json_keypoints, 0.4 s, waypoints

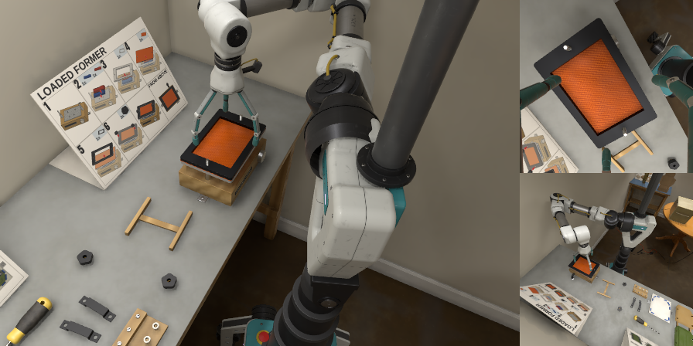R 264 -358 169, -1 0 -100, -13 99 0, 156, tips 0 -83 200, 73 42 200, -74 43 200. Base. Camera 186 442 930, -2 -66 -75, -99 -7 9
{"arm": {"points": [265.1, -357.5, 288.9, 275.9, -444.8, 168.9, 253.0, -270.6, 168.8], "thumb": [0.0, -83.4, 199.7], "index": [73.1, 42.0, 199.8], "middle": [-73.6, 42.7, 199.7]}, "base": [0.0, 0.0, 0.000]}

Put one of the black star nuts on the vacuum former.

{"arm": {"points": [296.9, -228.3, 265.0, 358.9, -261.3, 144.9, 233.9, -196.6, 145.0], "thumb": [0.0, -64.9, 199.8], "index": [56.4, 32.2, 199.7], "middle": [-57.0, 32.8, 199.6]}, "base": [-0.1, 0.0, 0.000]}
